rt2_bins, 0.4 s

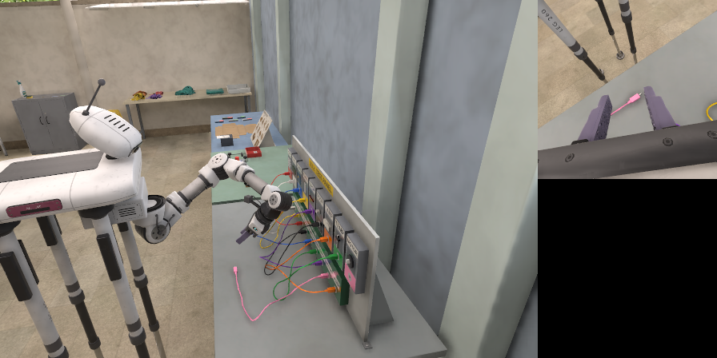R 557 -147 177, -58 35 -73, 52 86 0, 45. Base. Camera 376 -1157 879, 26 87 -42, 95 -30 -4

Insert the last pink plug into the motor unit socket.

0 114 126 97 130 132 30 151 128 128 128
